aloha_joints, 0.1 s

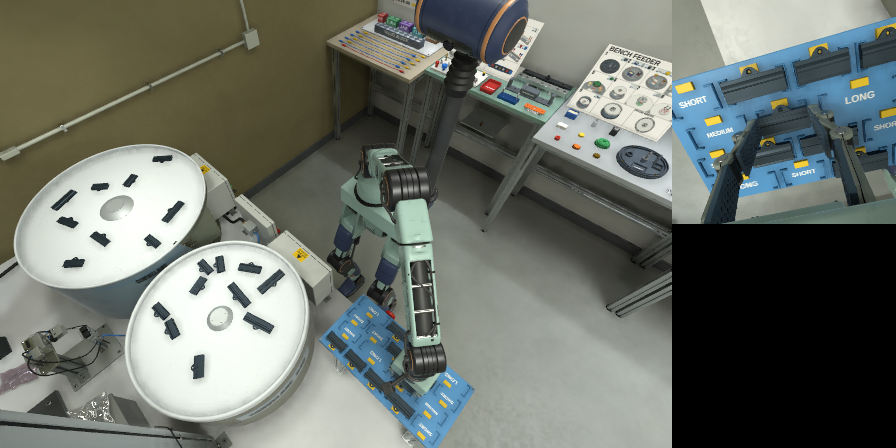R joints -48 50 2 76 -2 55 50, 424 452 15, 0 -1 -100, 1 -100 1, 62. Torso joints 424. Base. Camera 657 446 1011, -40 -41 -82, -70 72 -3
[-0.833, 0.872, 0.034, 1.325, -0.034, 0.953, 0.867, 0.45, 0.424, 0.000, 0.000, 0.000]

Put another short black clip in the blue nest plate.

[-0.832, 0.883, 0.034, 1.326, -0.034, 0.938, 0.866, 0.41, 0.424, 0.000, 0.000, 0.000]
